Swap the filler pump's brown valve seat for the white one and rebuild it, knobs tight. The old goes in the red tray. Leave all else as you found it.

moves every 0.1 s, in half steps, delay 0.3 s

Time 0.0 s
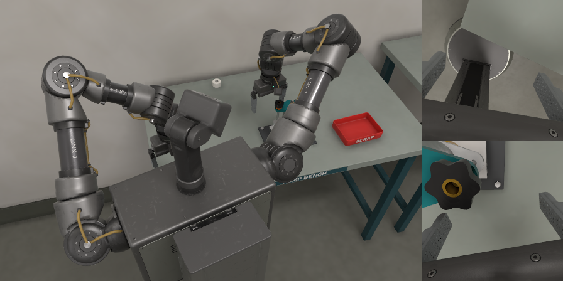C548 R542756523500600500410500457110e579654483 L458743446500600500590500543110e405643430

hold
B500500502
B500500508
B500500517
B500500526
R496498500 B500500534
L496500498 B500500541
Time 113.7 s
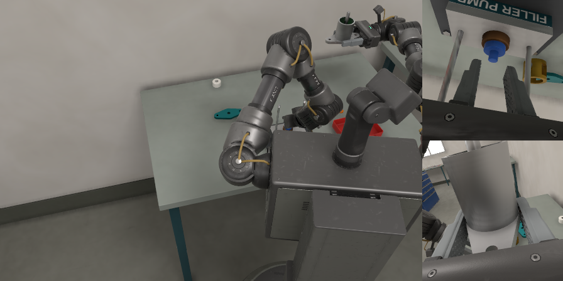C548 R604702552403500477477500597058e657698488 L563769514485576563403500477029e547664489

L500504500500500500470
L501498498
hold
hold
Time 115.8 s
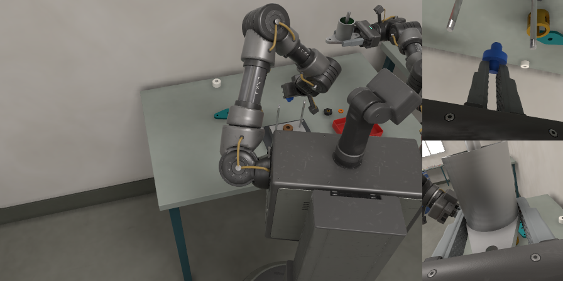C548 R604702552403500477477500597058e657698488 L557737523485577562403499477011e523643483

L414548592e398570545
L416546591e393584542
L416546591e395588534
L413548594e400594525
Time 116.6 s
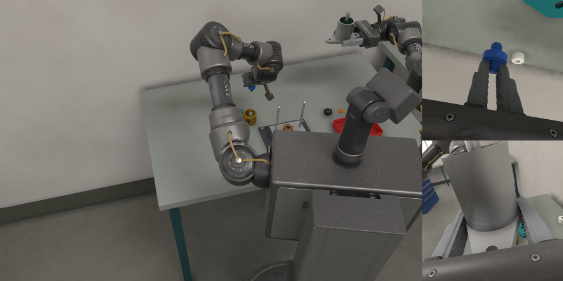C548 R604702553403500477477500597058e657698488 L524756559485577562403500477011e484672497

L421544587
L434536576e482556504
L452526556e489546503
L468516533
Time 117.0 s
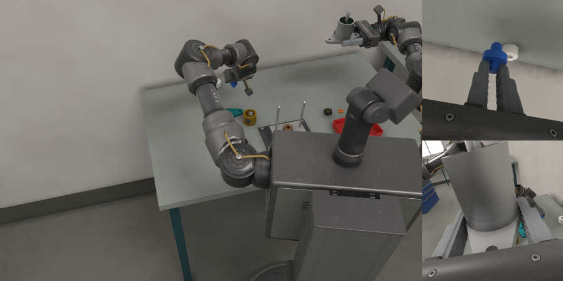C548 R604702553403500477477500597058e657698488 L509765576485577562403500477011e476683498

L487504516
hold
hold
hold
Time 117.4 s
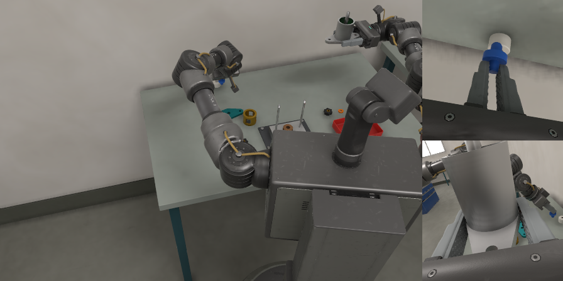C548 R604702553403500477477500597058e657698488 L497771588485577562403500477011e474692499

hold
L495500513
L488504530
L479512548
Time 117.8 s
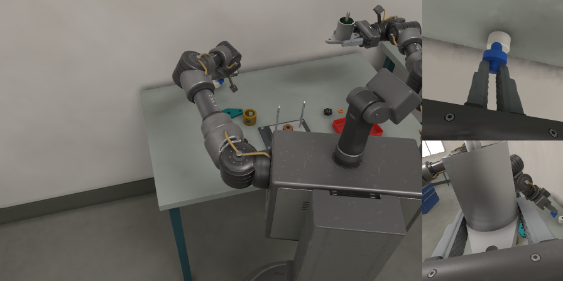C548 R604702553403500477477500597058e657698488 L497771588485577563403500477011e474692499

L475520555
L483528541
L491532520
L498528504
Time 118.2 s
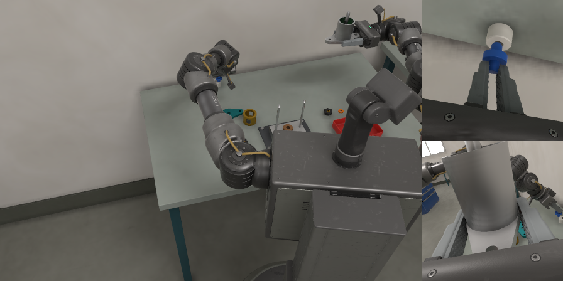C548 R604702552403500477477500597058e657698488 L494773595485577562403500477011e477695501

L499524497
L499512497
L501506498500500500519
hold
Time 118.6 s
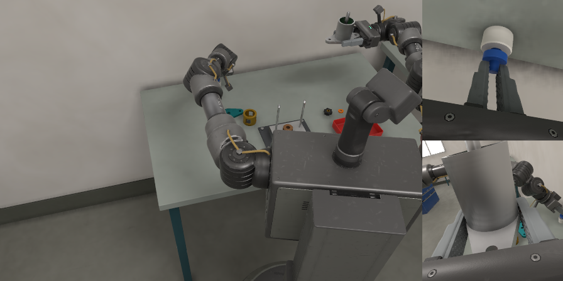C548 R604702552403500477477500597058e657698488 L492780600485577563403500477011e482702503

hold
L499500497
hold
hold
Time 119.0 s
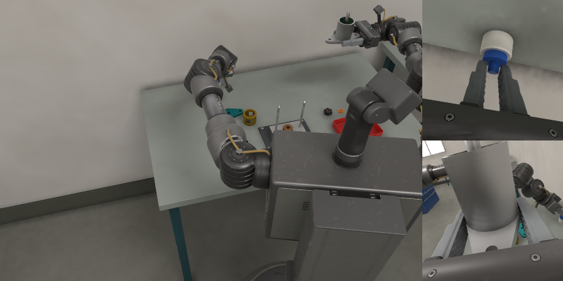C548 R604702552403500477477500597058e657698488 L492781600485577562403500477023e482703503

L499494497
L502484492
L505470482500500500524
L517452464
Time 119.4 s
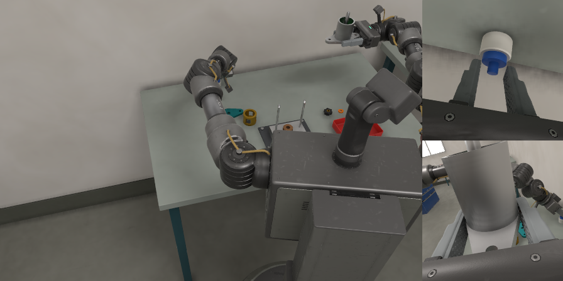C548 R604702552403500477477500597058e657698488 L492781599485577562403500477030e482702503

L532438445
L554434422
L568438407e483440486
L578444401e497444489
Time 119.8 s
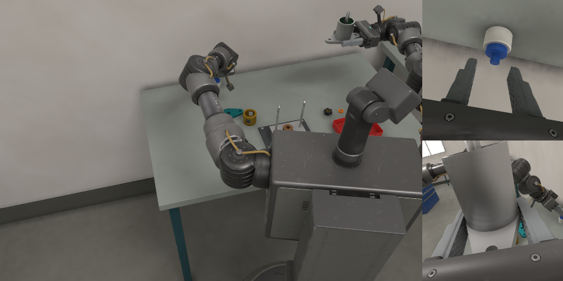C548 R604702553403500477477500597058e657698488 L495775595485577562403500477046e479698501

L580446402e515446494
L579448404e526450498
L580448402e538450500
L580448402e555440500
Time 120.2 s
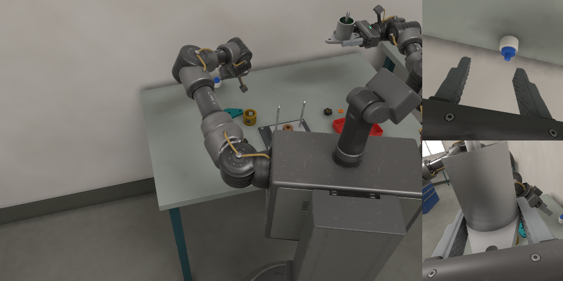C548 R604702552403500477477500597058e657698488 L508763577486576563403500477054e474686498

L580450402e578412490
L580448402e592400482
L582448399e602396471
L579448400e609396459
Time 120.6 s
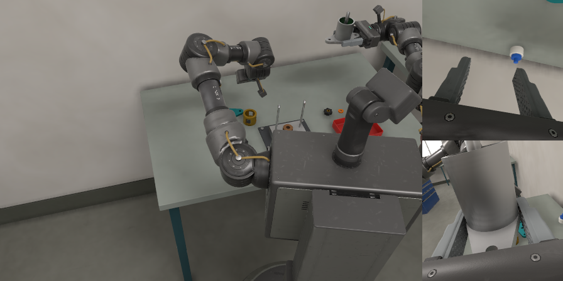C548 R604702553403500477477500597058e657698488 L526751556486576563403501478054e485671497

L577450400e608404452
L579448400e607414442
L578450401e602420433
L577454403e597432430
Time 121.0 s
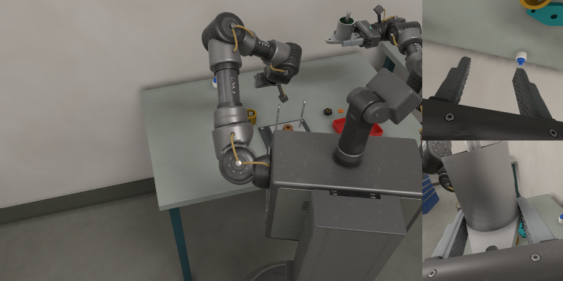C548 R604702553403500477477500597058e657698488 L543741537486576563403500478054e505650490

L572460409e589442428
L558482427e580460436
L539508448e565484460
L520548472e555520500
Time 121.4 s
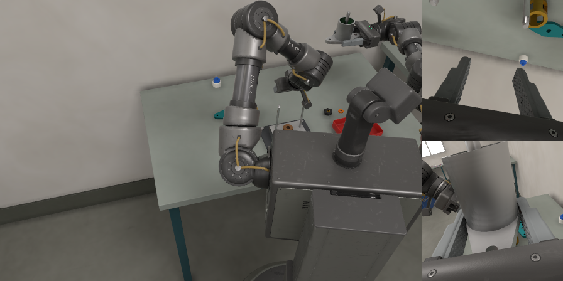C548 R604702552403500477477500597058e657698488 L558732518486576563403500477054e525637477

L508580489e550552534
L501610498e551584557
L500622500
L499622497
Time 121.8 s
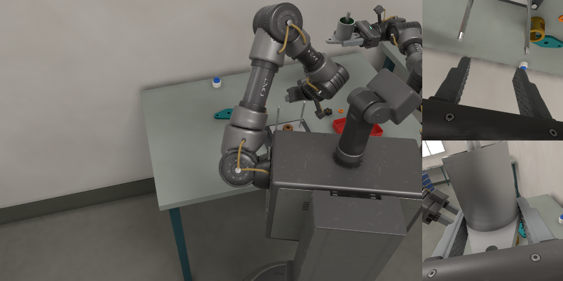C548 R604702552403500477477500597058e657698488 L564739511485577563403500477054e537639475

L499608497
L499578497
L499550497
L499522497
